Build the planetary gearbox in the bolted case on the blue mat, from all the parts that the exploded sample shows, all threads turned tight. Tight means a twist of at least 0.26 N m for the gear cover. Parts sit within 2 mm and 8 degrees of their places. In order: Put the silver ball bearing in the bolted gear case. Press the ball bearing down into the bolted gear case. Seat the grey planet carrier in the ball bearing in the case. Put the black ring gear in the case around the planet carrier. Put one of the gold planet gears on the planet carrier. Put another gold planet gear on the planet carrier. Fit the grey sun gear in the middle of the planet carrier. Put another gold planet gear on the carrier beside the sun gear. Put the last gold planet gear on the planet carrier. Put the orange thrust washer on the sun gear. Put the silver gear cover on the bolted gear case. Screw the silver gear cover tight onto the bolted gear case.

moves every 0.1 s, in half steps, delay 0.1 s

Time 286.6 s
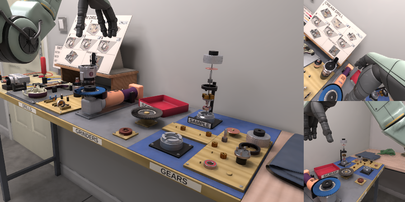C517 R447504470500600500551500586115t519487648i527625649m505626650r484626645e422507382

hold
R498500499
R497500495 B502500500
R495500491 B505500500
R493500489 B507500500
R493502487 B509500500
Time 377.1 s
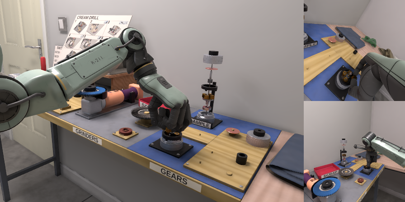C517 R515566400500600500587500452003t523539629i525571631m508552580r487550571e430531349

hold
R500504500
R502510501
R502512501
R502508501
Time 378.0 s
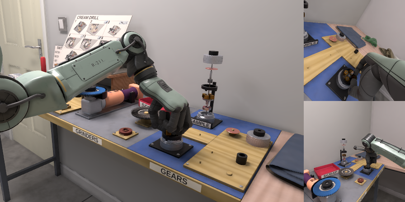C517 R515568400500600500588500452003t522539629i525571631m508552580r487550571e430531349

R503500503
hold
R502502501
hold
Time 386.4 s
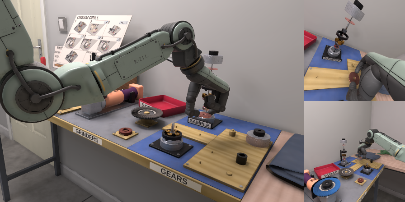C517 R537559412501600500593499536019t522530629i523582631m508552582r486550572e440529350

R420502469499510502500
R438502475499508502500
R455502482
R472502487500504503500
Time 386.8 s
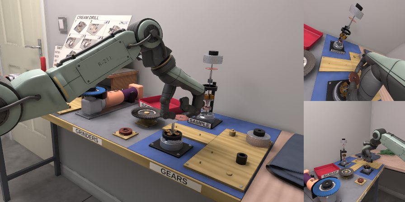C517 R521559405501600500596499529019t522530629i523582631m508552582r486550572e428532343

R484502495
R493500499
hold
R500500500
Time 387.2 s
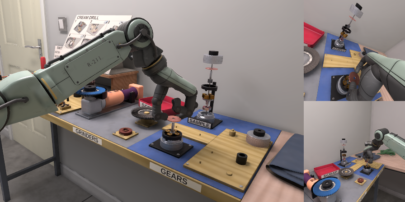C517 R518559404500600500596500527019t522530629i523582631m508552582r486550572e427532342

hold
hold
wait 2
R499508502
R497516500
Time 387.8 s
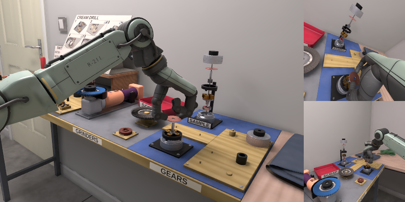C517 R518560404500600500596500528019t522530629i523582631m508552582r486550572e426532342

R497518500
R499516502
R500510500
hold
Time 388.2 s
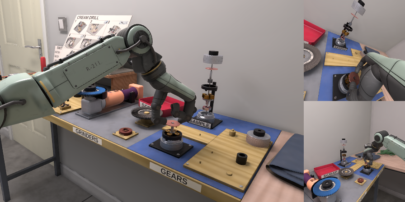C517 R518563404500600500596500528019t522530629i523582631m508552582r486550572e425532341

R498500499
hold
hold
hold
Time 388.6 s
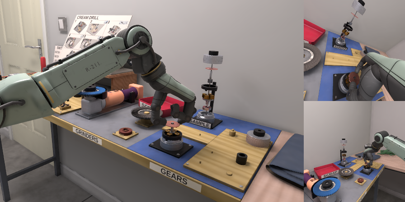C517 R517563404500600500596500528019t522530629i523582631m508552582r486550572e425532341

R500514500
R500528500
R500526500
R500518500
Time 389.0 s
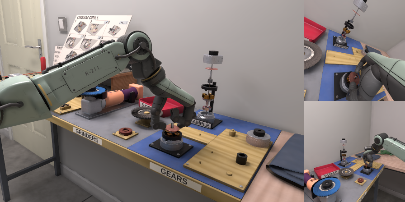C517 R518568404500600500596500528019t522530629i523582631m508552582r486550572e424532340

R500510500
hold
hold
hold
Rt500501499i500498499
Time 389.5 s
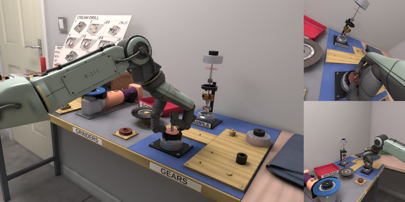C517 R518569404500600500596500528019t522530629i523582631m508552582r486550572e424532340

Rt500501500i500499500
Rt500499500i500501500
hold
Rt500498500i500502500
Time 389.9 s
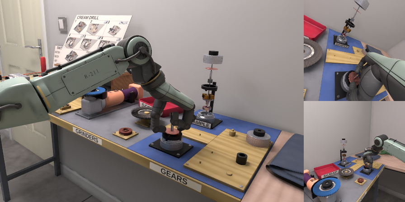C517 R518569404500600500596500528020t522529629i523583631m508552582r486550572e424532340

Rt500498500i500502500
Rt500495500i499505500m500500503r500499503
Ri499505500m500500505r500499505
Rm500500506r500499506
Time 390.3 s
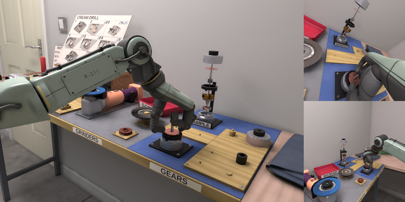C517 R518569404500600500596500528026t522525629i522588631m508552584r487549575e424532340

Rm500500505
R500494500
R500484500r500500501
R500474500r500500501
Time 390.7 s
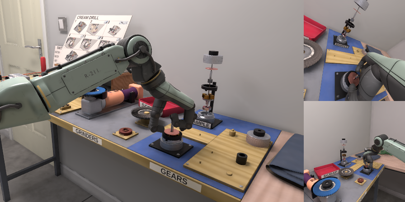C517 R518567404500600500596500528028t522524629i522589631m508552589r487548579e424532340

R500468500
R500464500
R500460500
R512464502499496502500
